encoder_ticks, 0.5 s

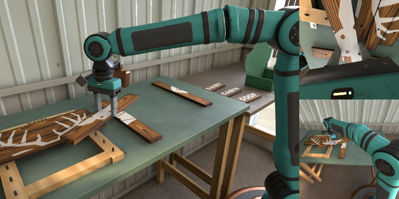R joints -43 9 92 0 79 110, 563 462 935, 0 -1 -100, 92 39 -1, 53. Camera -56 783 1277, 70 -59 -40, -64 -77 1
1562,2145,3099,2047,2949,3295,53

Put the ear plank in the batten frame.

1461,2246,2971,2047,2973,3600,42
